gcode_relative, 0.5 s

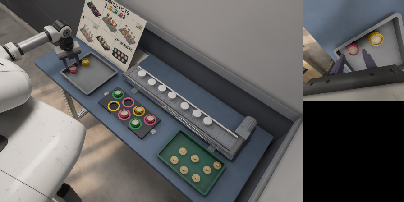R 678 252 64, -1 0 -100, 83 -56 -1, 50. Base. Camera 39 -418 1004, 54 18 -82, 42 -91 8

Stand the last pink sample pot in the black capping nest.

G91 G1 X0.1 Y0.4 Z-7.8
